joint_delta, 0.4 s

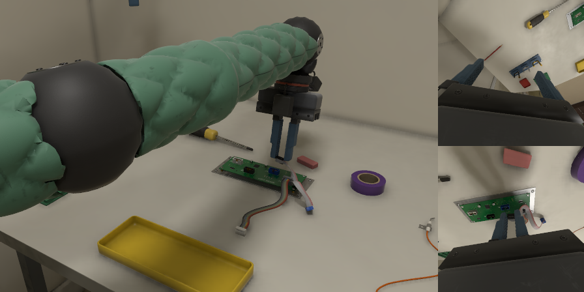R joints 96 -19 -102 33 -75 101 -1, 887 300 57, -15 -20 -97, 79 -61 0, 16. L joints 139 -11 115 100 44 74 109, 629 626 310, 0 0 -100, 0 -100 0, 110. Torso joints 541. Camera 646 -388 431, 15 88 -45, 98 -17 -1

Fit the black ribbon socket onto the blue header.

R494489490504485493437484 L500499500500500500500500
